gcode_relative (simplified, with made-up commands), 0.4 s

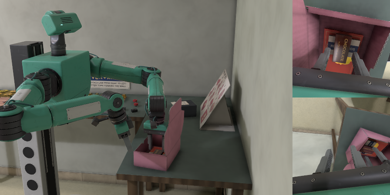R 493 -315 147, 23 21 -95, -42 90 9, 44. L 573 -140 64, 1 -1 -100, -99 14 -1, 52. Base. Camera 843 -1488 714, -22 93 -29, 97 23 -1

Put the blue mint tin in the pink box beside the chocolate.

T1 G91 G1 X0.1 Y0.2 Z0.0 A-0.1 B-0.2 C0.8 S43.9
T2 G91 G1 X-12.0 Y53.2 Z26.6 A0.0 B0.0 C0.0 S84.1
